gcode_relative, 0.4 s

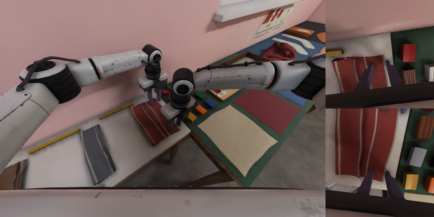R 397 -57 813, 0 1 -100, 57 -82 -1, 37. L 558 44 813, 0 1 -100, 57 -82 0, 40. Base. Head 0 52. Camera 144 0 1272, 62 0 -79, 0 -100 0

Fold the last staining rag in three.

T1 G91 G1 X-0.3 Y-0.7 Z-0.2 A0.1 B-0.4 C0.1 S29.2
T2 G91 G1 X0.7 Y0.3 Z-0.1 A-0.2 B0.0 C0.0 S32.9
